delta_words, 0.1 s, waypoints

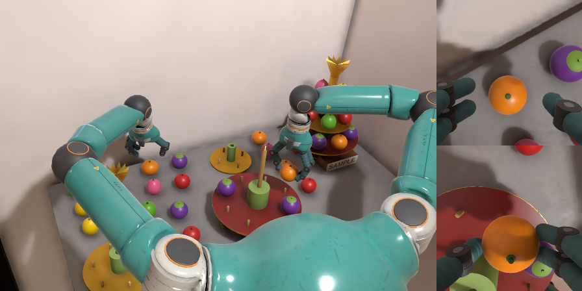R 246 817 958, 0 100 0, 86 0 -52, 46, tips 0 -32 145, 12 32 147, -12 31 146. L -166 877 1089, 5 92 38, 99 -1 -11, 62, tips 0 40 145, 12 -39 147, -12 -39 147. Base. Camera 967, 3 61 79, 100 -6 0

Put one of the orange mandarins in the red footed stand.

R left 1 down 17 tipaway 0 close 16t500513497i500488498m500490498 L right 1 down 18 near 1 open 1t500499500i500500500m500500500 B501500500
